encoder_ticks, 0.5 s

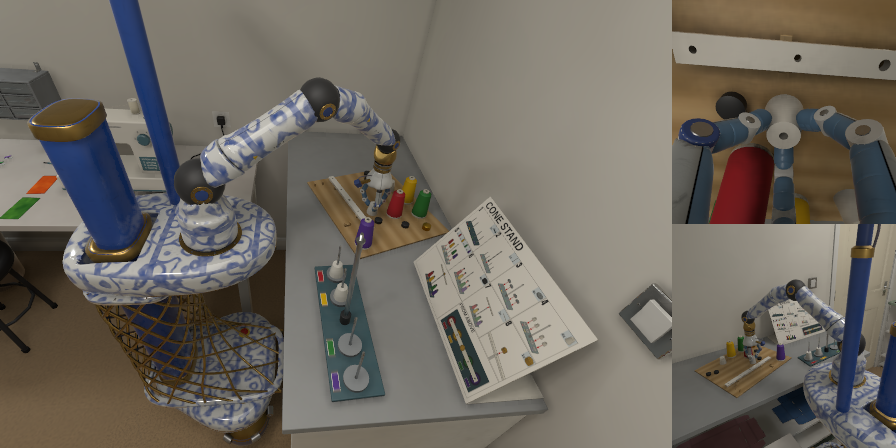R joints -15 52 16 78 -15 52 -50, 567 237 896, 0 1 -100, 10 99 1, 25, tips 0 -20 146, 18 10 146, -18 10 146. Torso joints 578. Base. Camera 274 -671 1603, 13 74 -66, 99 -10 9
1877,2641,2231,2932,1874,2642,1483,25,0,-20,146,18,10,146,-18,10,146,578,0,0,2048

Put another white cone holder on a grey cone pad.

1937,2496,2249,3126,1892,2598,1464,10,0,-11,142,5,3,139,-5,3,140,578,0,0,2048
